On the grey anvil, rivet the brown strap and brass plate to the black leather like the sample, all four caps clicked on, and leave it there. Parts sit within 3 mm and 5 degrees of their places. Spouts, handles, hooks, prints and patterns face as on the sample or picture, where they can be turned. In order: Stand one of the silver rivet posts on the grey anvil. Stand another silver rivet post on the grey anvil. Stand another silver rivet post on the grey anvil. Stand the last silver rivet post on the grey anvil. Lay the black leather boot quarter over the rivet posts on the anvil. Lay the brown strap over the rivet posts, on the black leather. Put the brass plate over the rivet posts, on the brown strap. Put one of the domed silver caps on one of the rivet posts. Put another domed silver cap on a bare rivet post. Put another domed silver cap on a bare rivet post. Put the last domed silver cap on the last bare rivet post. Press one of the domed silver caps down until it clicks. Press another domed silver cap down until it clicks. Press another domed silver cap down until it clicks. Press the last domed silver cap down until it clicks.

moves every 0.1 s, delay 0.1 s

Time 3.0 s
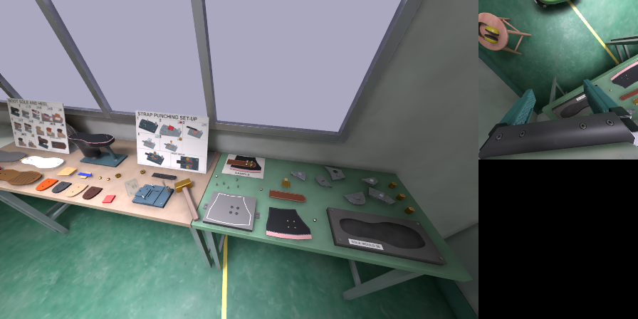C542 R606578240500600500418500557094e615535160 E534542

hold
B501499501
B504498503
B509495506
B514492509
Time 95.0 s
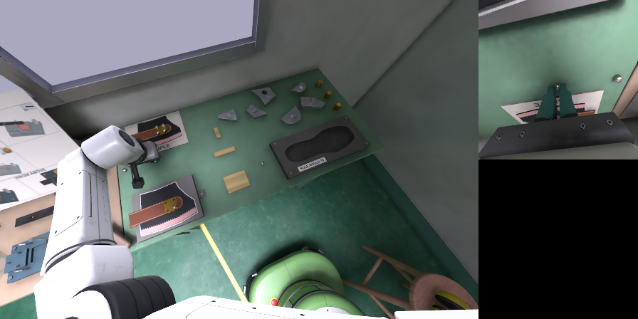C567 R422636310488595529407500463012e468555225 E478567

hold
hold
R500492500e498492498
R501483499e496487496
R501469497e495481490
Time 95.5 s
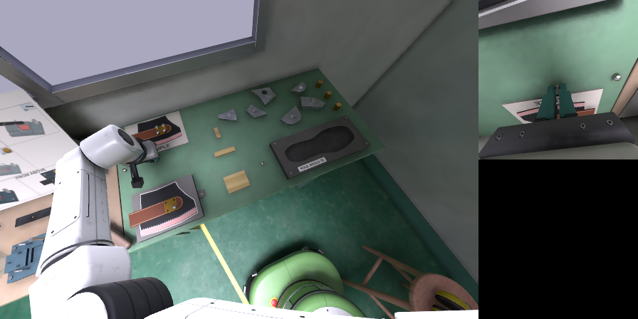C567 R422634310488595529407499463011e468555224 E478567

R504462493500499499500e495479484
R508467482500493499500e497479473
R513481470500487499500e501484464
R517492461500484500500e505488458
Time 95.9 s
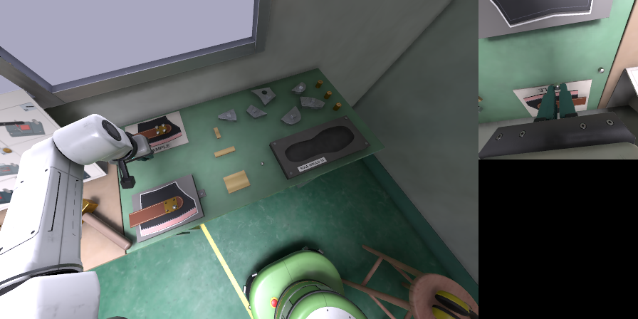C567 R424621305487595528410500457011e466546218 E478567

R519497457500483500500e508491457
R521500456500483500500e510492459
R520501455500483499500e512492460
R520500455500483499500e514494462
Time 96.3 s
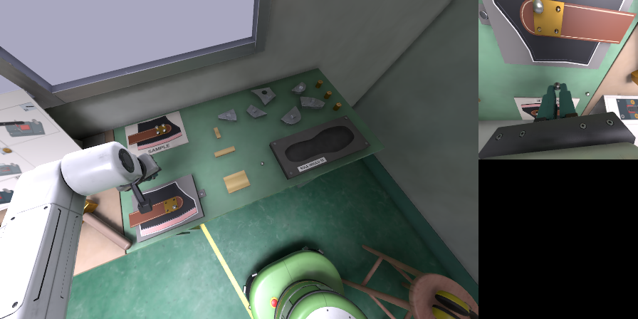C567 R432620287480595524423500436011e469542200 E478567

R520500456500483499500e516496463
R519501459500484500500
R516503464499486500500
R510507476499491500500
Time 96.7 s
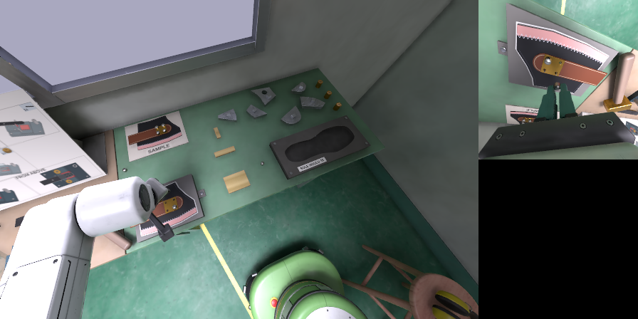C567 R440620269475595519440500420011e476540184 E478567

R505510489500496500500
R502508497
hold
hold
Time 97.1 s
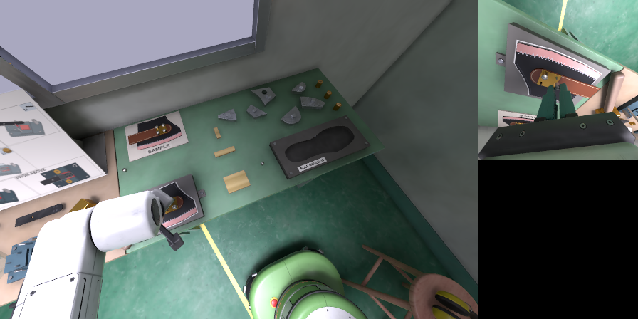C567 R442624264474595517445500417011e479542179 E478567

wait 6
R500504500
R501508500
R501509500
R500507500
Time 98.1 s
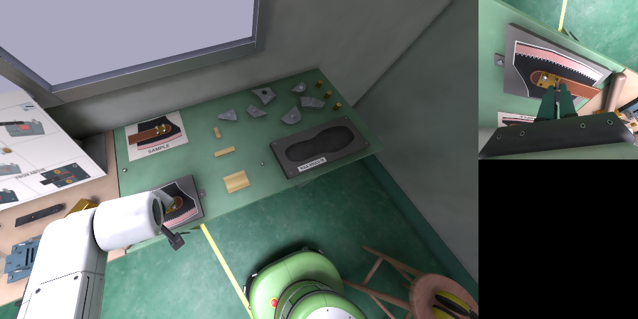C567 R442625265474595517445500417011e479543179 E478567

R500505500
R500504500
R500503499
R500503499
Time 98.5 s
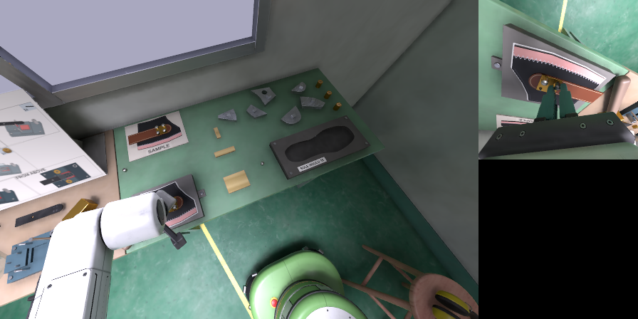C567 R442628265474595517445500417011e479544179 E478567

R500502500
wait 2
R500501500500500500510
R500501500500500500509
hold
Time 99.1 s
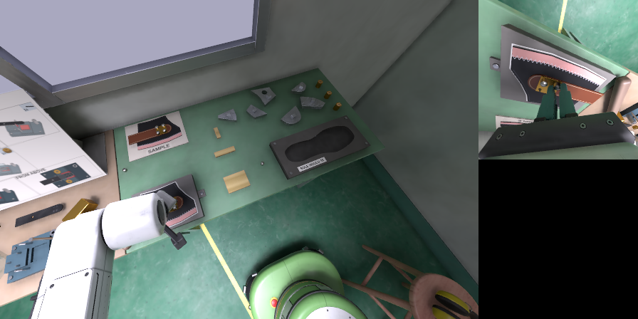C567 R442628264474595517445500417011e479545179 E478567

hold
hold
hold
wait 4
R500492500e498493501
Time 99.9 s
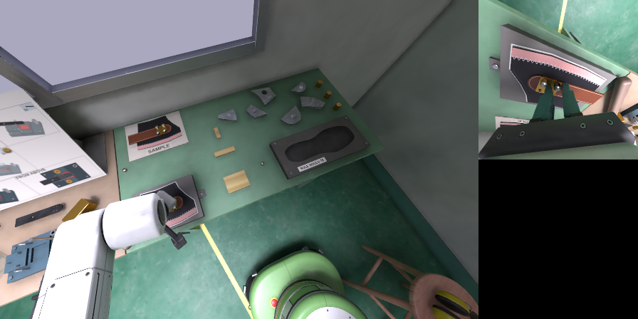C567 R442629264474595517445500417020e479545179 E478567

R498485502500499500500e496488502
R486480510500498500500
R474480519500497500500
R464486527500496500500
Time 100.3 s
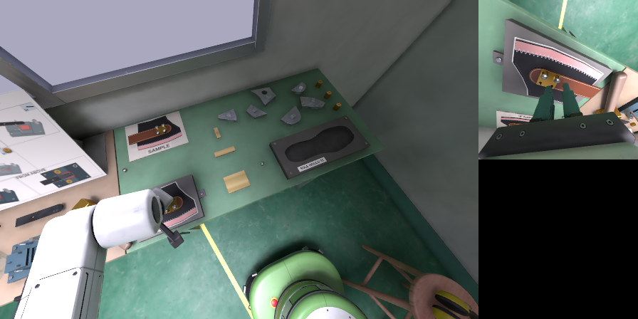C567 R440624266474595517446500416020e477542181 E478567

R459494531500496500500
R456500532500496500500e482503543
R456500532500495500500e483502547
R456499532500495500500e486503548
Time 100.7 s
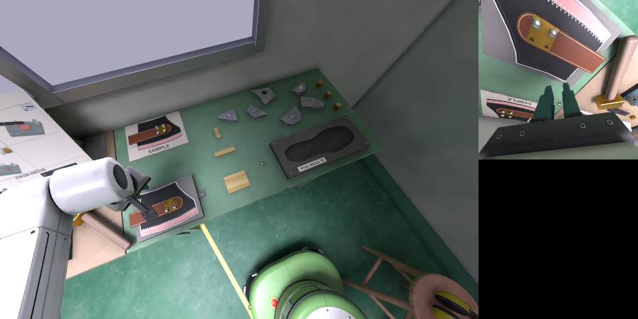C567 R424620278473595515451500413020e470542196 E478567

R456499532500495501500e489504549
R456500531500496501500e492504551
R458502530500496501500
R466507525500496501500
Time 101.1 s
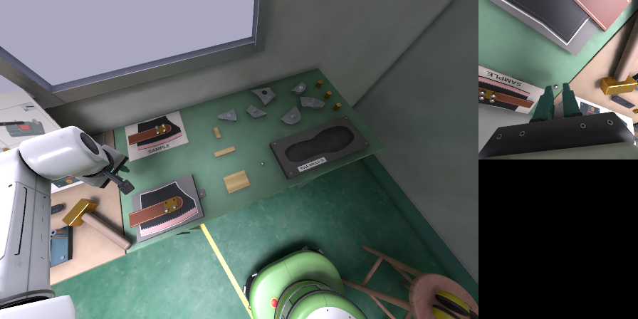C567 R405620291473595513457500410020e465543217 E478567

R477514517500497501500
R487517508
R494517503
R498510501
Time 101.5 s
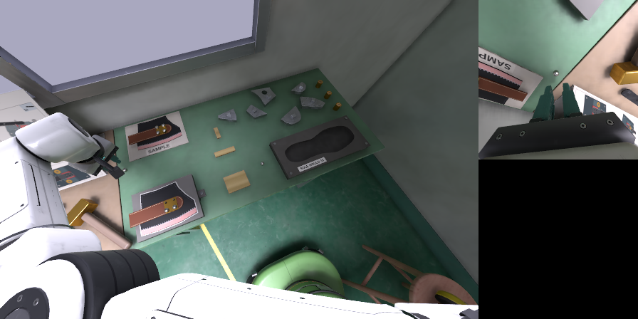C567 R395625299472595512460500408020e466547234 E478567

R500504500
hold
hold
hold
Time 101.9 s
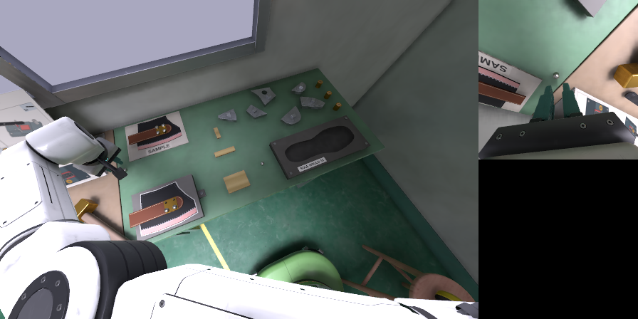C567 R394628299471595512460500408020e466549235 E478567

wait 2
R500505500
R500510500
R501515501
R501515501
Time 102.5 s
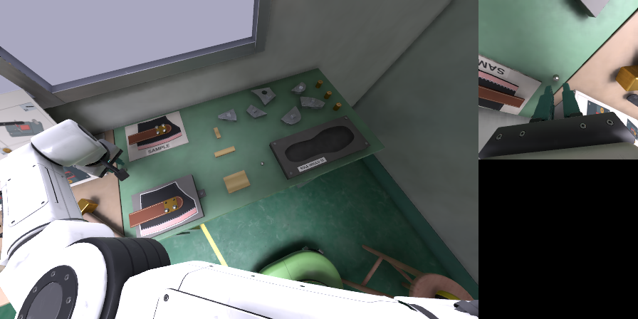C567 R394631299472595512460500408020e467550236 E478567

R501514501
R499510500
R500506499
hold
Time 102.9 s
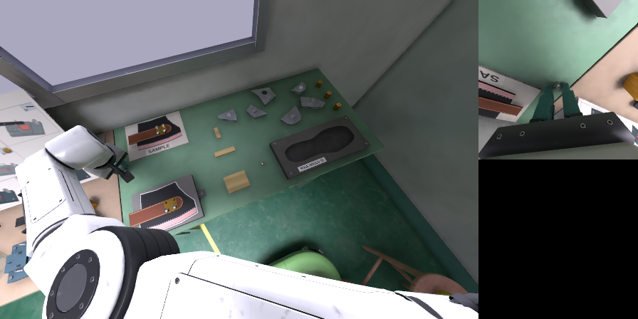C567 R394636300472595512460500408020e468553239 E478567

hold
hold
R500499500500500500480
hold
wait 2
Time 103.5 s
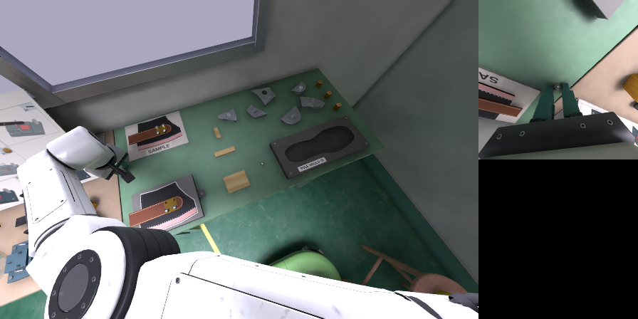C567 R394636299472595512460500408015e468554238 E478567

hold
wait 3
R500493500
R500484500
R502470499e493481486
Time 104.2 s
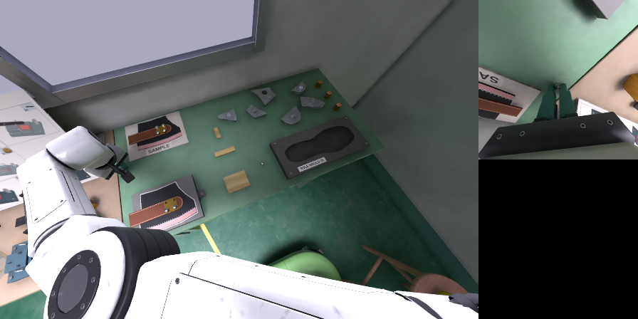C567 R394634300471595512460500408011e467552237 E478567

R506462496e492476478
R519467487e493478463
R533480478
R541492472
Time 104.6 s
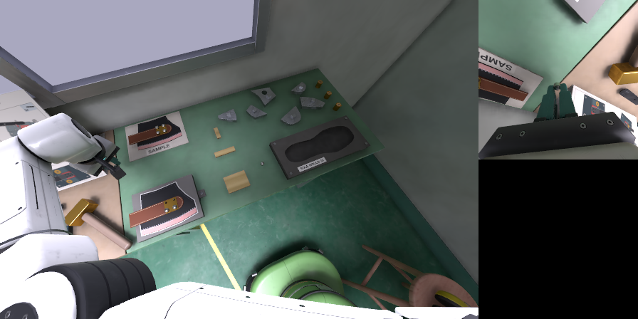C567 R398622298471595512460500408011e465545228 E478567

R543497472
R545501472e508494454
R545501471e509493458
R544501471e511494460
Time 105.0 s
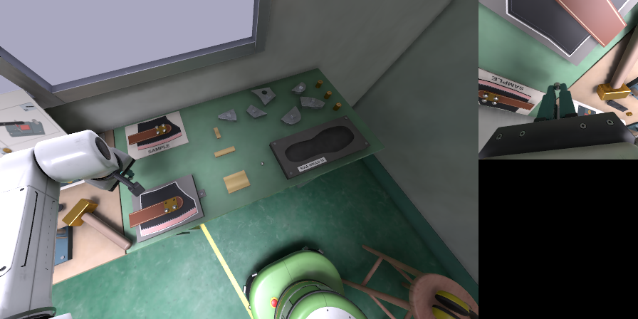C567 R415620286471595512460500408011e467542207 E478567

R543500472e513497462
R541501473e513496466
R537503476
R525507484
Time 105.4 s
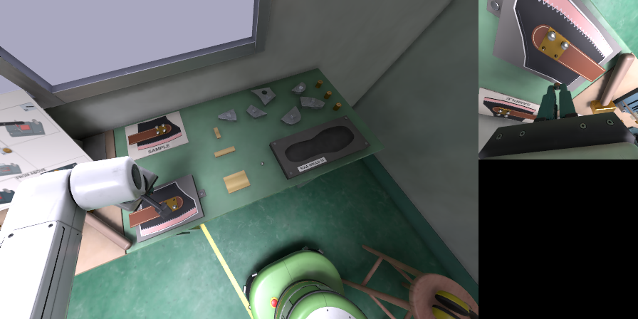C567 R435620273471595512460500408011e473539188 E478567

R512511492
R503508498
hold
hold
